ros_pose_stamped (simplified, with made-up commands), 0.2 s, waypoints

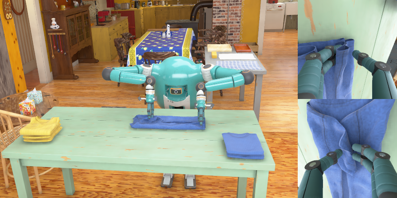R 454 -151 824, 31 0 -95, -95 -1 -31, 20, tips 0 -19 146, 12 18 147, -12 18 147. L 517 184 812, 57 1 -82, 82 -1 57, 19, tips 0 19 145, 12 -17 147, -12 -17 146. Base. Camera 2314 183 1661, -92 -17 -35, -16 99 -4
right_pose: {position: {x: 0.4535, y: -0.1515, z: 0.8241}, orientation: {x: -0.701, y: 0.696, z: -0.114, w: 0.111}}
right_gripper: {position: 0.0202}
right_thumb: {thumb_x: 0.0000, thumb_y: -0.0192, thumb_z: 0.1459}
right_index: {index_x: 0.0115, index_y: 0.0183, index_z: 0.1466}
right_middle: {middle_x: -0.0115, middle_y: 0.0180, middle_z: 0.1467}
left_pose: {position: {x: 0.5168, y: 0.1839, z: 0.8118}, orientation: {x: 0.676, y: 0.675, z: 0.215, w: 0.205}}
left_gripper: {position: 0.0195}
left_thumb: {thumb_x: 0.0000, thumb_y: 0.0194, thumb_z: 0.1453}
left_index: {index_x: 0.0115, index_y: -0.0171, index_z: 0.1466}
left_middle: {middle_x: -0.0115, middle_y: -0.0173, middle_z: 0.1465}
base: {forward: 0.0000, left: 0.0000, turn_left: 0.000}

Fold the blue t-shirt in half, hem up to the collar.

right_pose: {position: {x: 0.4513, y: -0.1515, z: 0.8261}, orientation: {x: -0.701, y: 0.696, z: -0.114, w: 0.111}}
right_gripper: {position: 0.0264}
right_thumb: {thumb_x: 0.0000, thumb_y: -0.0224, thumb_z: 0.1455}
right_index: {index_x: 0.0115, index_y: 0.0214, index_z: 0.1462}
right_middle: {middle_x: -0.0115, middle_y: 0.0212, middle_z: 0.1463}
left_pose: {position: {x: 0.5155, y: 0.1834, z: 0.8138}, orientation: {x: 0.676, y: 0.675, z: 0.215, w: 0.205}}
left_gripper: {position: 0.0266}
left_thumb: {thumb_x: 0.0000, thumb_y: 0.0229, thumb_z: 0.1451}
left_index: {index_x: 0.0115, index_y: -0.0213, index_z: 0.1462}
left_middle: {middle_x: -0.0115, middle_y: -0.0212, middle_z: 0.1460}
base: {forward: -0.0001, left: 0.0000, turn_left: 0.000}
